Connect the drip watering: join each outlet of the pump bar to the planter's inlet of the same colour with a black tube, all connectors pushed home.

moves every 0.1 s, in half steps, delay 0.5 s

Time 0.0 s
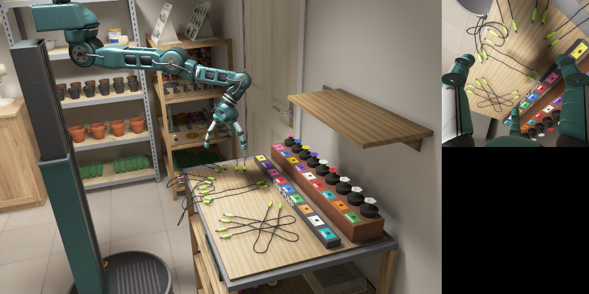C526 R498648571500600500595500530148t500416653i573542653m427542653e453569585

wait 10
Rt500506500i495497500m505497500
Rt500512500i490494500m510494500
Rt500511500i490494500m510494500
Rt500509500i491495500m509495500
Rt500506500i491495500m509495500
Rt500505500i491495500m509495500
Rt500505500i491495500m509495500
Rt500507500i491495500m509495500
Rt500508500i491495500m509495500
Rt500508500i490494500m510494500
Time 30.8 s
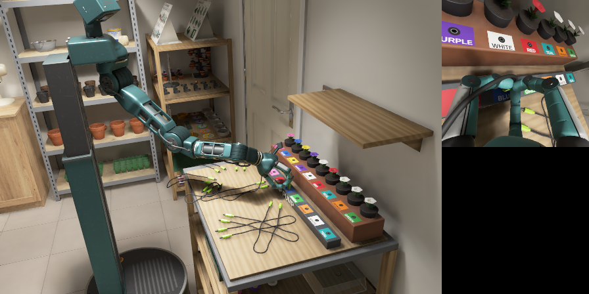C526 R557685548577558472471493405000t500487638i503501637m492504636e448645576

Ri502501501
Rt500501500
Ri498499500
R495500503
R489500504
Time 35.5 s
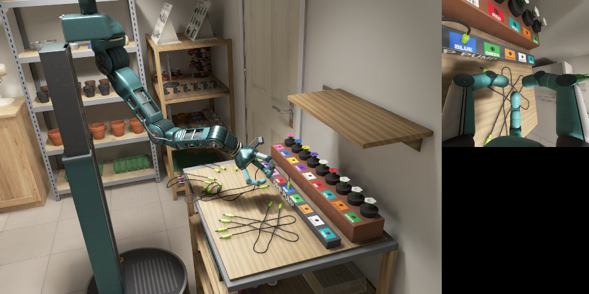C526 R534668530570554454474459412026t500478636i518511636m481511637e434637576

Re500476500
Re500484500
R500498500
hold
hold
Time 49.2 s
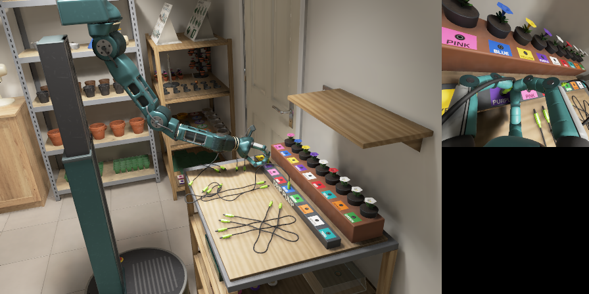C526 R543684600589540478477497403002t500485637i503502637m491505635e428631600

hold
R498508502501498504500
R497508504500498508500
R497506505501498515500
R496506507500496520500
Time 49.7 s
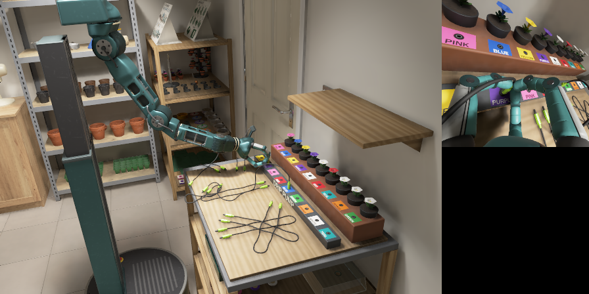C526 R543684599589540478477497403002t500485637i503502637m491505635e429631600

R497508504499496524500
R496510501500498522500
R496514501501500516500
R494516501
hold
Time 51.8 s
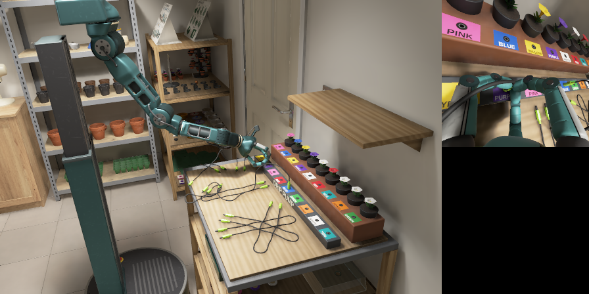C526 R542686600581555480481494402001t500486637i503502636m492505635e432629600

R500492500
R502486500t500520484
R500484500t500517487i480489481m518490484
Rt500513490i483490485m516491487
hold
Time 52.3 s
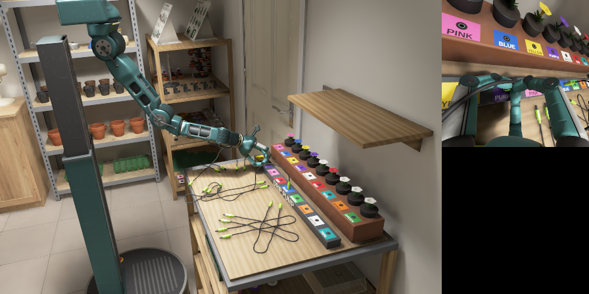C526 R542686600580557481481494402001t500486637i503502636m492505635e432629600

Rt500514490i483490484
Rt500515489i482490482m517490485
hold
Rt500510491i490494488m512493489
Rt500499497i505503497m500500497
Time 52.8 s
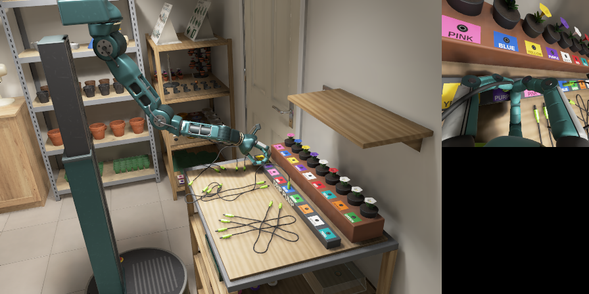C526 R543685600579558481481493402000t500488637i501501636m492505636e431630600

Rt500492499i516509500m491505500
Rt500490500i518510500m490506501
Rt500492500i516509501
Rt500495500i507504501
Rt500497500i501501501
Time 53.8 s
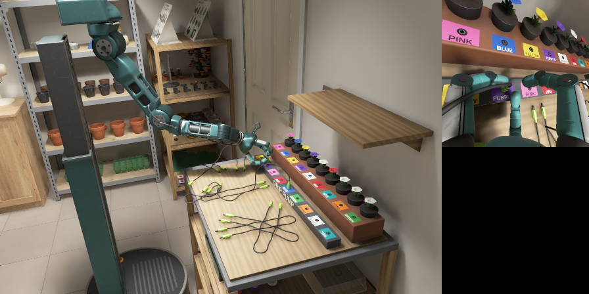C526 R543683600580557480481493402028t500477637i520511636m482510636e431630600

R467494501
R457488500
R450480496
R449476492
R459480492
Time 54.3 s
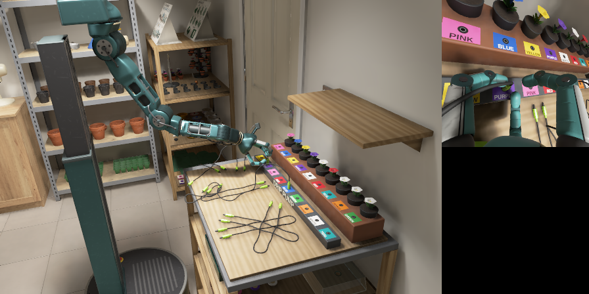C526 R542684600579557480481493402027t500477636i519511637m481511637e430630600

R475486495
R488494498
hold
hold
hold
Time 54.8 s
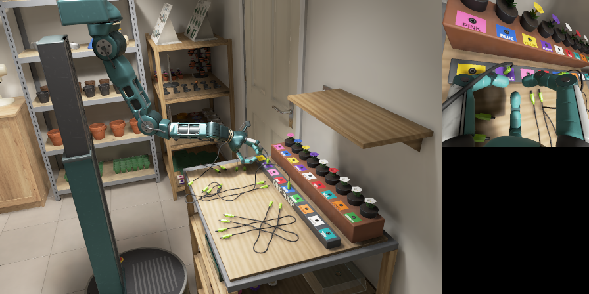C526 R530680600579558481481493402026t500479636i519511637m481511637e416636601

hold
hold
hold
hold
hold
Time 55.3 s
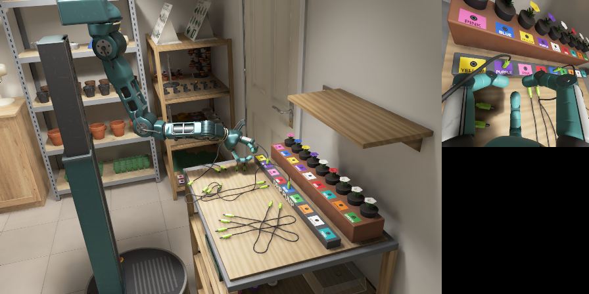C526 R527679599579558480481493402026t500479636i519511637m481511637e412638601

hold
hold
R498494487493500503500
R495486474485498503500
R489474455476498505500
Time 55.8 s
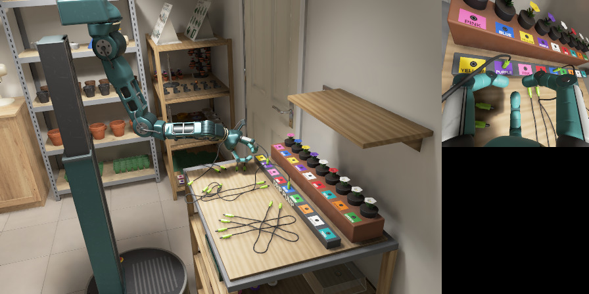C526 R527678599579557480481493402026t500479636i519511637m481511637e412638601

R482466437470500508500
R474460436474504509500
R462456443484506509500
R439450467509510508500
R418446492533514507500
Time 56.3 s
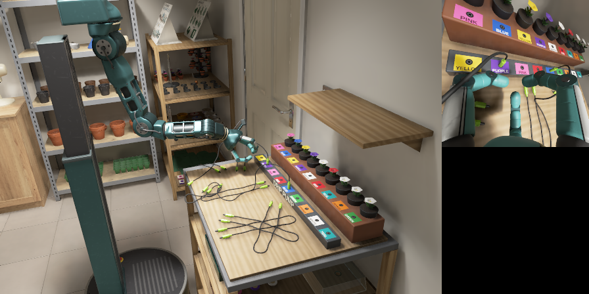C526 R526677596579557478482487402026t500479636i519511637m481511637e412638600

R404440511545516507500
R398438520549516508500
R397440524545514507500
R405446526539512508500
R429460520529508508500
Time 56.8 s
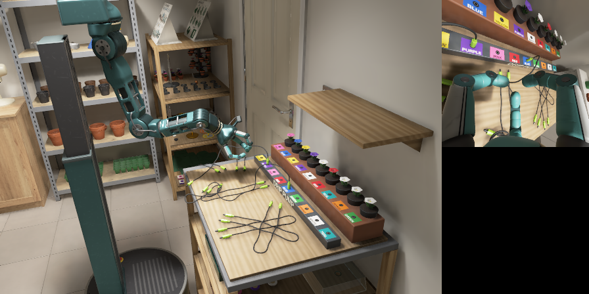C526 R517666582573559467480473406026t500479636i519511637m481511637e407639599

R452474515517504506500
R478488508508502502500
R495496503
hold
hold
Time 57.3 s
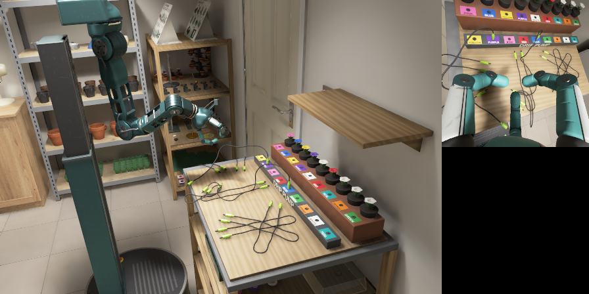C526 R489650586566574485468509406026t500479636i519511637m481511637e393641602

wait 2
B500500497
B500500491
B500500483
B499500476
B499500470
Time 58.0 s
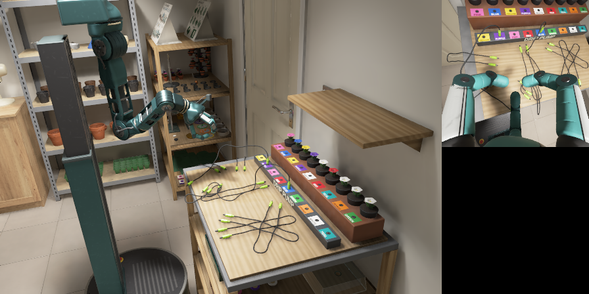C526 R483647588564576490466516408026t500479636i519511637m481511637e390641603

R498500498 B499500464
B499500458
B499500452
B498500446
B498500441
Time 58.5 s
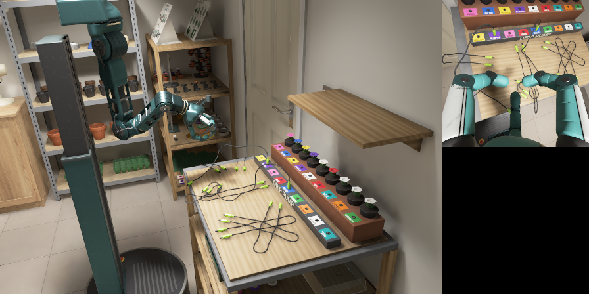C526 R483647583563576487461516409026t500479636i519511637m481511637e390641602

B498500437
B498500433
B498500429
B498500425
R500500498 B498500422
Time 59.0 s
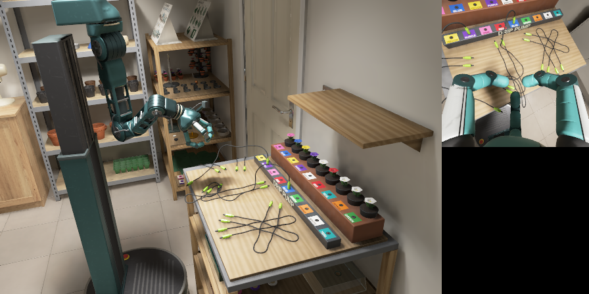C526 R478647565560576477447516417026t500479636i519511637m481511637e390641598

B498500420
B498500418
B498500417
B497500416
B497500415
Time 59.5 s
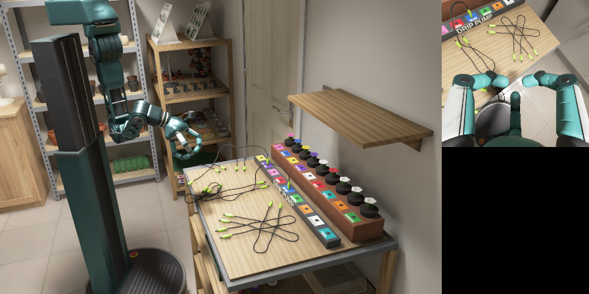C526 R464647538552576462427516433026t500479636i519511637m481511637e389641593

B497500415
B498500416
B498500418
B498500420
B498500423
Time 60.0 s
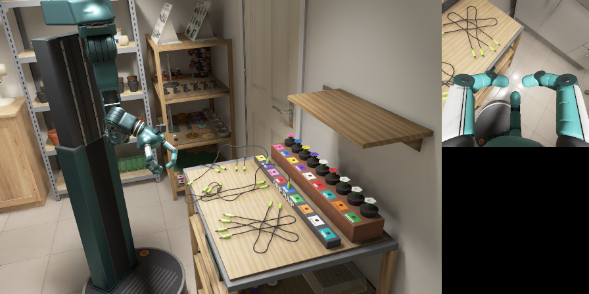C526 R440647511538576448410516459026t500479636i519511637m481511637e385641587

B498500425
R500498502 B498500429
B498500433
B498500437
B498500442
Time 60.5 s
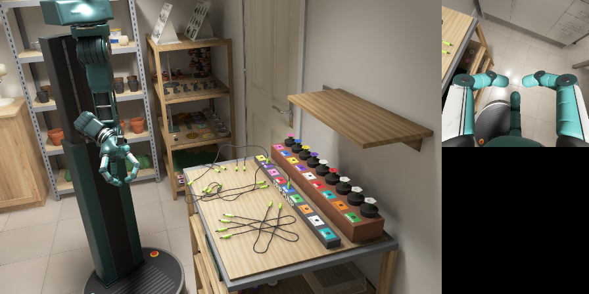C526 R409647493520576439402516489026t500479636i519511637m481511637e380641582

B498500448
B498500453
R502500500 B499500459
B499500465
B499500472
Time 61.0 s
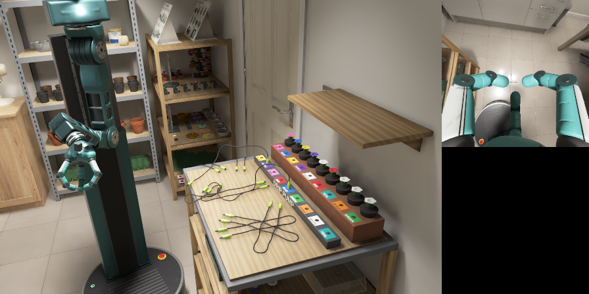C526 R379647486503576436402516515026t500479636i519511637m481511637e374641580

B499500478
B500500485
R502500500 B500500491
B501500497
B508500500
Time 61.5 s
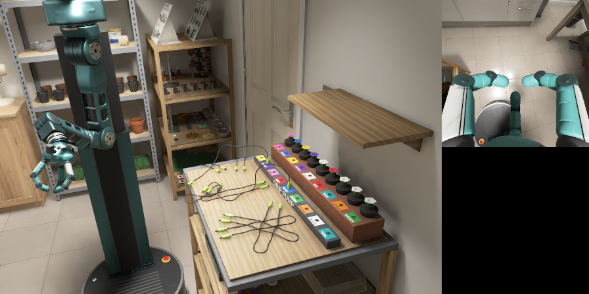C526 R359647486492576436406516531026t500479636i519511637m481511637e371641579

B520500501
B532500501
B542500501
B550500501
B557500500
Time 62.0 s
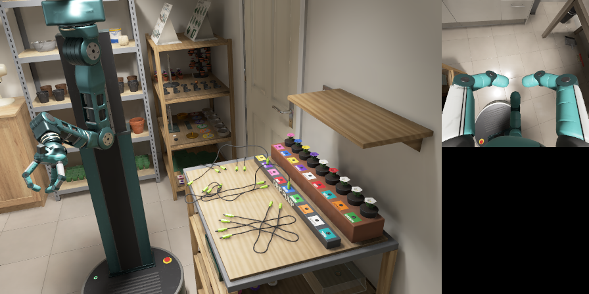C526 R353647487488576436408516536026t500479636i519511637m481511637e370641579

B562500500
B565500500
B566500500
B564500500
B560500499
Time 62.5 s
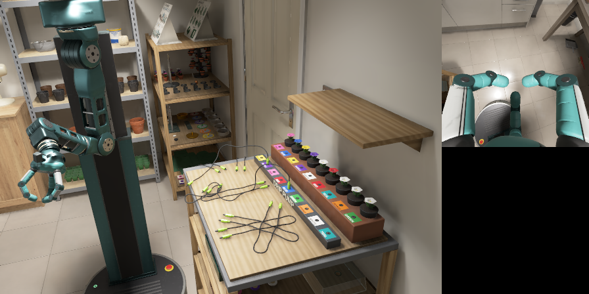C526 R358647470488576436408516536026t500479636i519511637m481511637e375641562

B554500499
B546500499
B537500500
B527500500
B515500500
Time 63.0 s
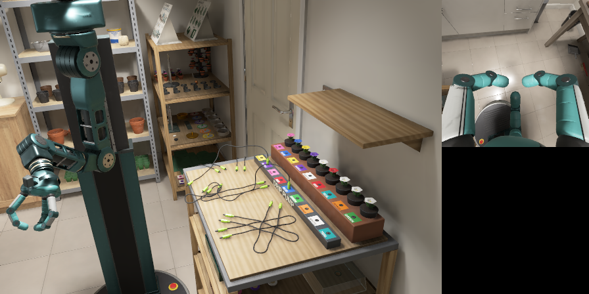C526 R368647436488576437408516536026t500479636i519511637m481511637e384641528

B505500501
B500500505
B499500511
B500500518
B500500525
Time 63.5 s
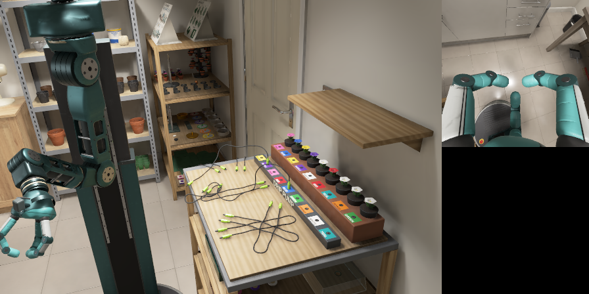C526 R375647413488577437408516537026t500479636i519511637m481511637e391641506

R503502495 B500500532
B500500539
B500500544
B500500550
B500500555
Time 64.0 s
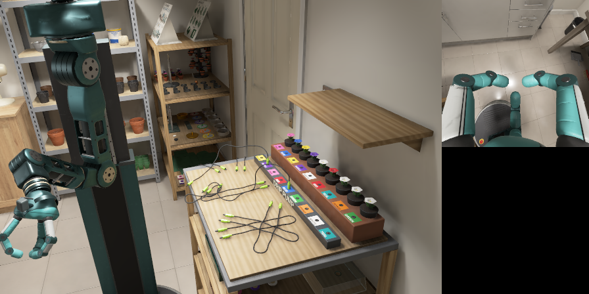C526 R378646413490576436407516534026t500479636i519511637m481511637e392641505

B500500561
R502500498 B500500565
B500500569
B500500573
B500500576
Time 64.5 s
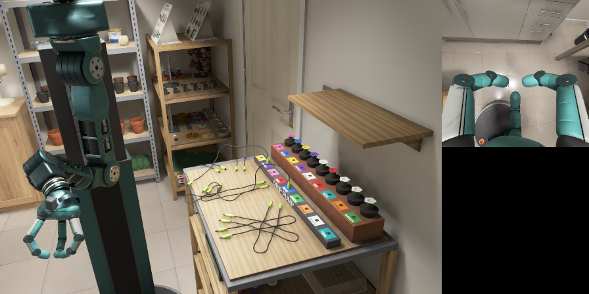C526 R396647412500576435403516519026t500479636i519511637m481511637e395641506

B500500579
B500500581
B501500583
B501500584
B500500585
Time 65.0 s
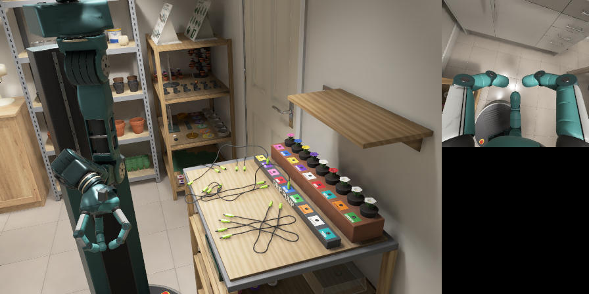C526 R424647418516576438401516494026t500479636i519511637m481511637e399641509

B499500584
R500500502 B500500584
B500500583
B500500581
B500500578
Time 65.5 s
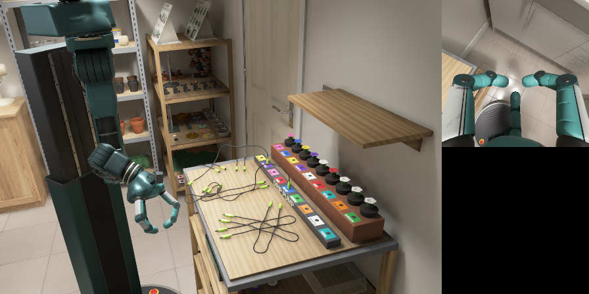C526 R452646432533576444407516468026t500479636i519511637m481511637e404641513

B500500575
B500500573
B500500569
B500500564
B500500559
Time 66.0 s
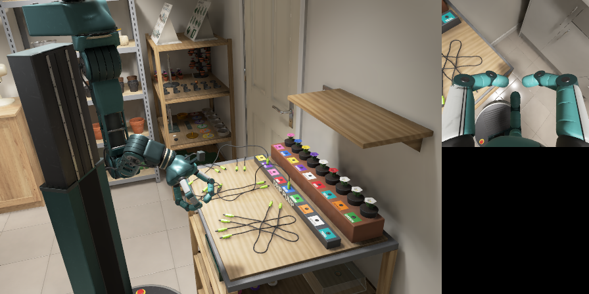C526 R480647461550576459424516438026t500479636i519511637m481511637e407641520

B500500554
R500500498 B500500549
B500500543
B500500537
B500500530
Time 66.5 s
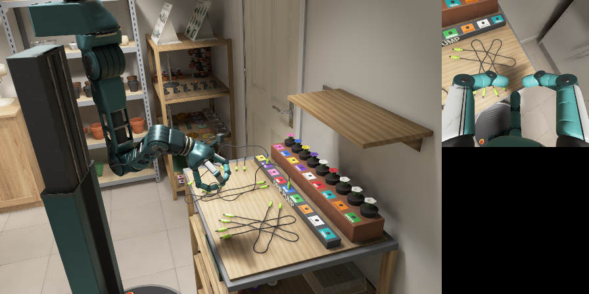C526 R494647488559576474443516419026t500479636i519511637m481511637e407641525

B500500524
R498500498 B500500517
B500500510
hold
hold
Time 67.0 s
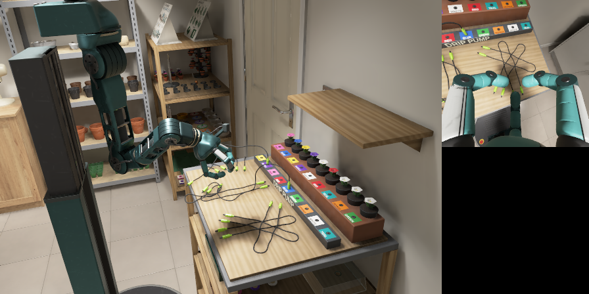C526 R499647508563576485458516411026t500479636i519511637m481511637e407641529

R500502502 B500500500
R493508515497494505500
R485518534494486511500
R472532558491476516500
R460544578487468524500
